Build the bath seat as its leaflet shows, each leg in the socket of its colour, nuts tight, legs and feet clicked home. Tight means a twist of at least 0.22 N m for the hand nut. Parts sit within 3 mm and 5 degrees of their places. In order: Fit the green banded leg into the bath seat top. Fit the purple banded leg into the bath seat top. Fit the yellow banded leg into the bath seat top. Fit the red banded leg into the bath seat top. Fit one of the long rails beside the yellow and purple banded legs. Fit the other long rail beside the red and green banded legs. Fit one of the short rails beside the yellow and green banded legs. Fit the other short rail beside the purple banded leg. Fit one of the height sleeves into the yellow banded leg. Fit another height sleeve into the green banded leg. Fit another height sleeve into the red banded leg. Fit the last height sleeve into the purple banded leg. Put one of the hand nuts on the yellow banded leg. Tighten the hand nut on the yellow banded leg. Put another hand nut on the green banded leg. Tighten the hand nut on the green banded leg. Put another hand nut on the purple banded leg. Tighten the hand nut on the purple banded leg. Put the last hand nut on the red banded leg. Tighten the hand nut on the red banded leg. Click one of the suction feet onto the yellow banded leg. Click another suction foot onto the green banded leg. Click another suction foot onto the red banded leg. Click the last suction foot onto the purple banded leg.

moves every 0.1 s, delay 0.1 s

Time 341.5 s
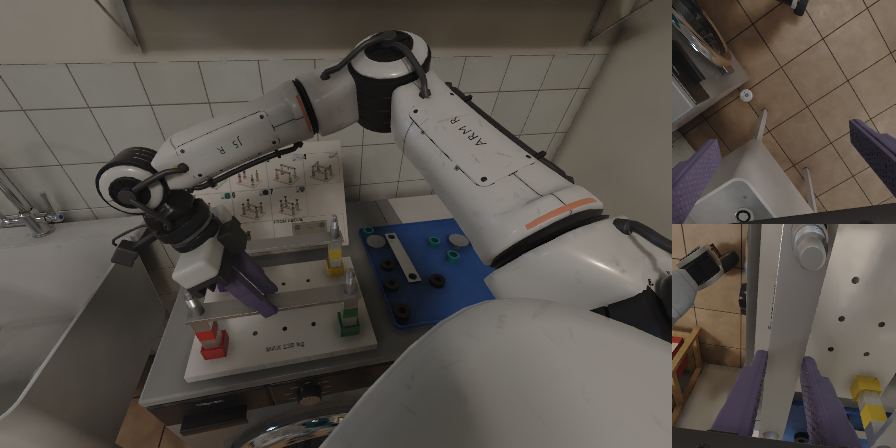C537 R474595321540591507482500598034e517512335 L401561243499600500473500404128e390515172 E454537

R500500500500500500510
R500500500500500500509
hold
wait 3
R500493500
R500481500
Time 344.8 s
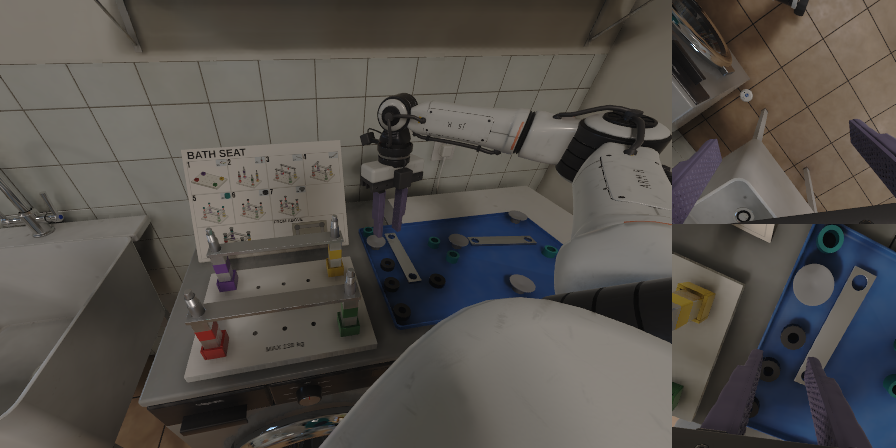C537 R536601377502600494592500538043e593534332 L401561243500600500473500404128e390515172 E454537

R524527522504514501500
R519524518504511500500
R514520513503507500500
R509513508502504500500
R504506503
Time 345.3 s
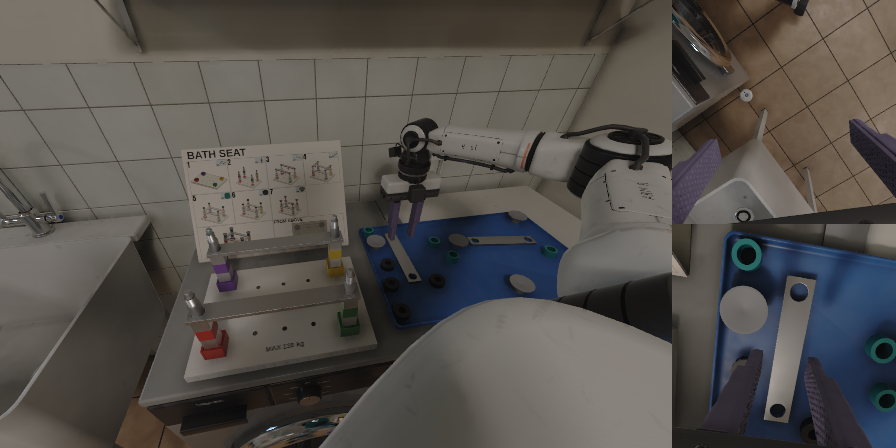C537 R547614386500600500598500518043e595537330 L401561243500600500473500404128e390515172 E454537

hold
hold
R499511500
R499523500
R499526500
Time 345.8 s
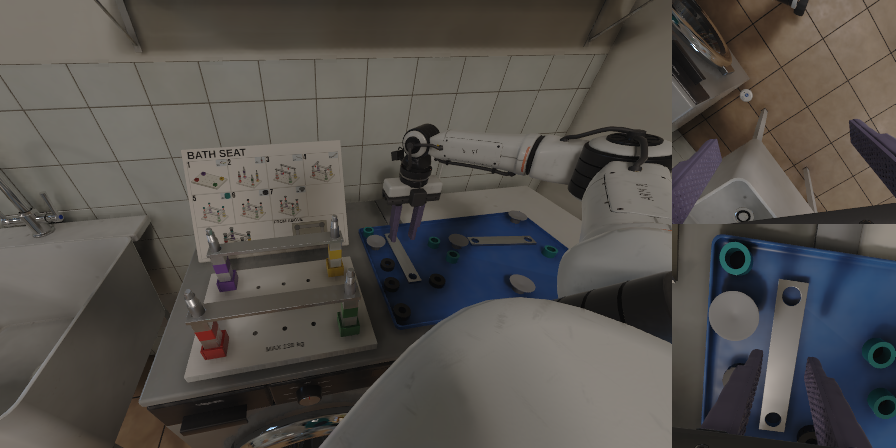C537 R547618387500600500598500517043e594537331 L401561243499600500473500404128e390515172 E454537

R500522500
R500516500
R500511500
R500507500
R500504500
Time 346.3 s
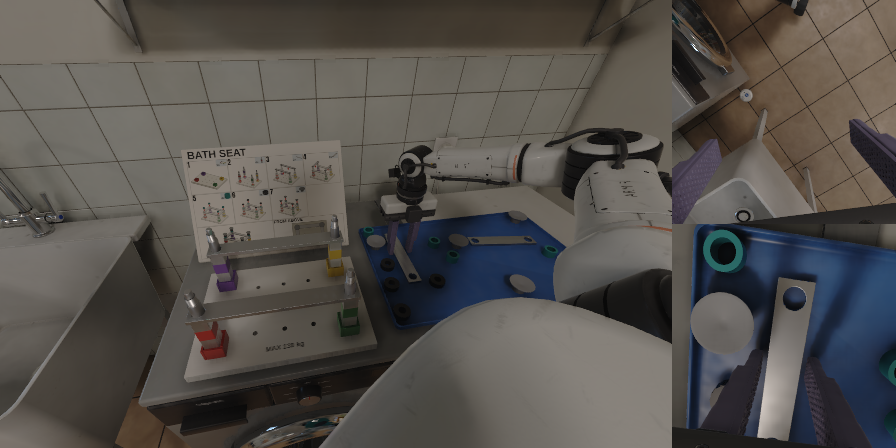C537 R547627387501600500598499518043e593538332 L401561243499600500473500404128e390515172 E454537

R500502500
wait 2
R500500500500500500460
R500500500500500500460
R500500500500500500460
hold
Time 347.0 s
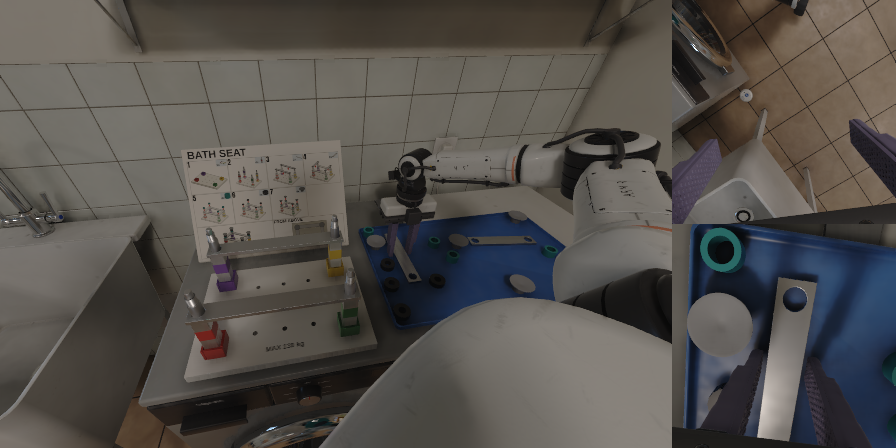C537 R547628387500600500598500518041e593538332 L401561243500600500473500404128e390515172 E454537

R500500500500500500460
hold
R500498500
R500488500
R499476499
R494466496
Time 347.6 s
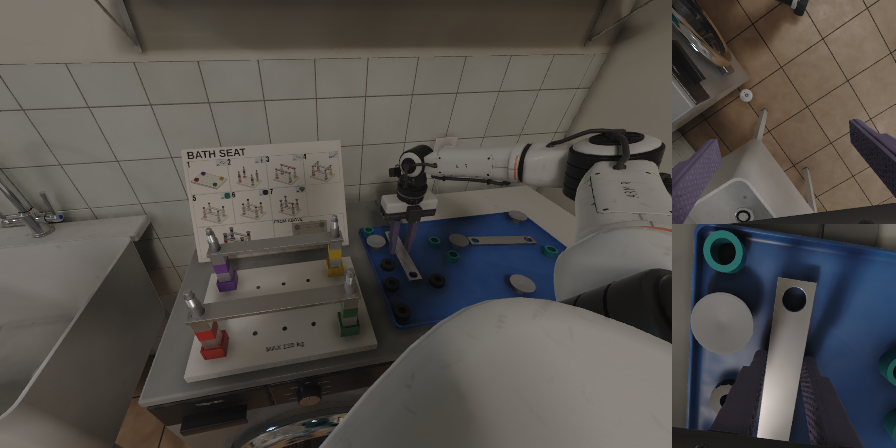C537 R547623387500600501598500518034e594538331 L401561243500600500473500404128e390515172 E454537

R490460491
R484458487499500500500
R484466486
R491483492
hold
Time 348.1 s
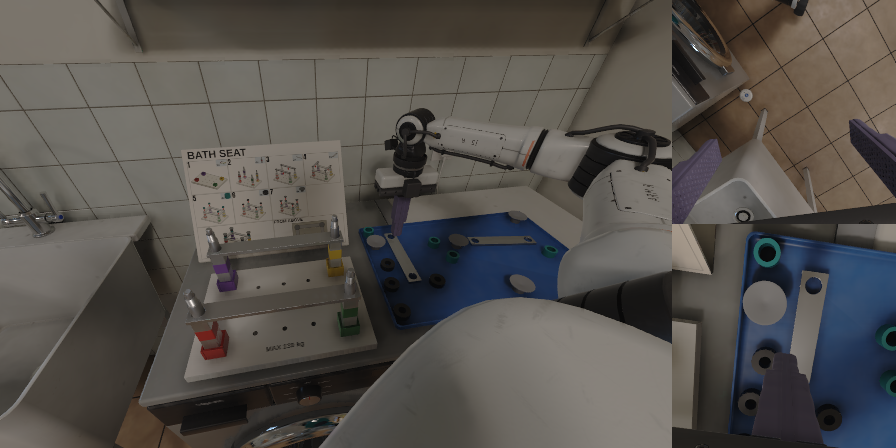C537 R540605381500600501598500518000e595537330 L401561243500600500473500404128e391515172 E454537

hold
R508503502496500499540
R515507503492500499540
R515512503490499499540
R512516502489499498540
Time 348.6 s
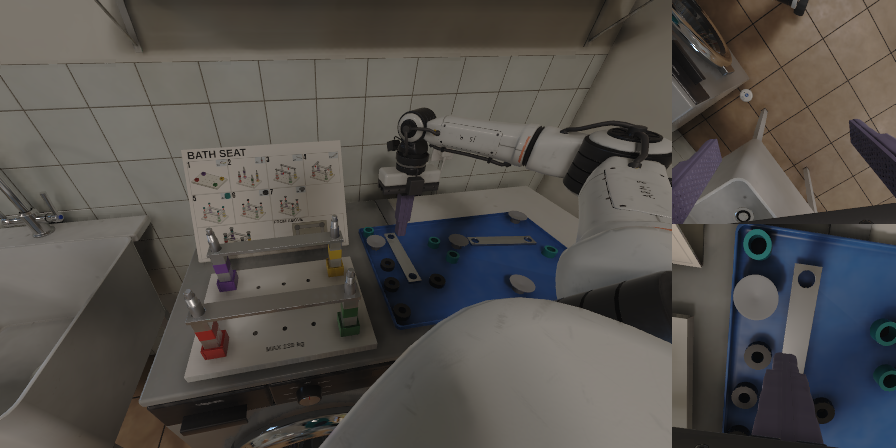C537 R545608382501600490598501518000e593536332 L401561243499600500473500404128e390515172 E454537

R508518501491500498540
R505516500493500498527
R503509500
R501503500
hold
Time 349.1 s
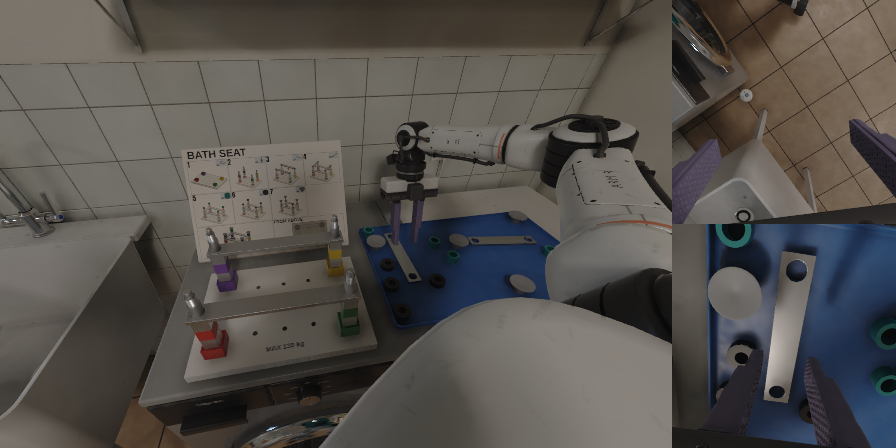C537 R548615383504598479598500518042e587535335 L401561243499600500473500404128e391515172 E454537

hold
R500511500
R500522500
R500525500
R500521500
